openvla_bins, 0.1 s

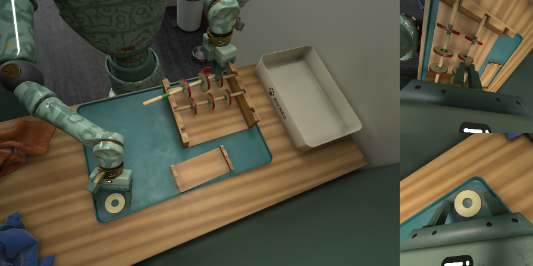R -279 227 634, -12 90 42, -99 -9 -10, 80. L 56 -198 656, 1 54 84, 50 72 -47, 10. Base. Camera 1527, 12 -34 -93

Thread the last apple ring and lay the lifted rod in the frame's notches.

128 128 128 128 128 128 186 128 128 128 128 128 128 1 128 128 128
